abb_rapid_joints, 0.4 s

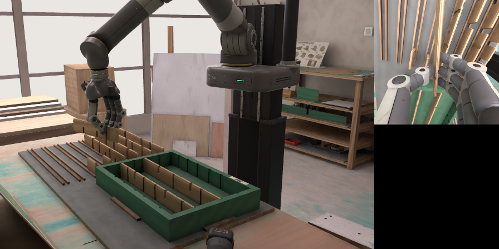R joints -16 54 -49 101 30 63 107, 563 -195 158, -7 0 -100, -100 -2 7, 3, tips 0 -14 175, 30 12 178, 0 12 178, -30 11 177. Torso joints 867. Base. Camera 1335 906 502, -71 -66 -25, -68 73 0
MoveAbsJ [-15.6,53.6,-49.3,100.7,30.3,62.8,107.0], vmax, fine, tool0;
g_MoveTo 2.7;
Set_thumb [0.0,-14.4,175.0];
Set_index [30.3,12.0,177.6];
Set_middle [0.0,11.5,177.5];
Set_ring [-30.3,11.2,177.4];
Set_torso [866.9];
Set_base [0.0,0.0,0.0];

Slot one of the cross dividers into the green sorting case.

MoveAbsJ [-29.2,47.9,-45.9,108.5,27.8,55.4,101.5], vmax, fine, tool0;
g_MoveTo 0.0;
Set_thumb [0.0,11.2,161.1];
Set_index [30.3,-1.9,170.9];
Set_middle [0.0,-2.3,171.7];
Set_ring [-30.3,-2.1,171.4];
